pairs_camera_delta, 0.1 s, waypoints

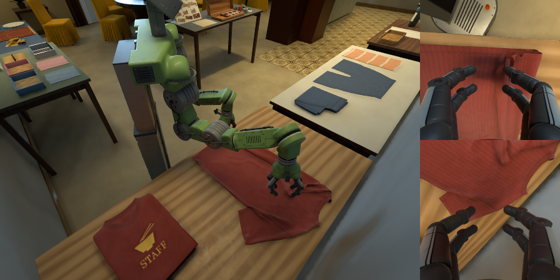R 285 191 776, 16 79 59, 97 -1 -25, 45, tips 19 -31 147, 18 31 147, -18 31 147, -18 -31 147. L 93 -37 1191, 2 70 71, 71 -51 48, 45, tips 18 30 147, 18 -31 147, -18 -31 147, -18 30 147. Base. Camera 1694, -2 -70 -71

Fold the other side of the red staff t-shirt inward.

R: position x=-2 y=+3 z=-2 rotation rx=+0.3 ry=+0.2 rz=+0.1 grip=-1 thumb thumb_x=+0 thumb_y=+0 thumb_z=+0 index index_x=+0 index_y=+0 index_z=+0 middle middle_x=+0 middle_y=+0 middle_z=+0 ring ring_x=+0 ring_y=+0 ring_z=+0 | L: position x=-2 y=+2 z=-3 rotation rx=+0.3 ry=-0.1 rz=+0.0 grip=+1 thumb thumb_x=+0 thumb_y=+0 thumb_z=+0 index index_x=+0 index_y=+0 index_z=+0 middle middle_x=+0 middle_y=+0 middle_z=+0 ring ring_x=+0 ring_y=+0 ring_z=+0 | base forward=-131 left=-82 turn_left=+0.0
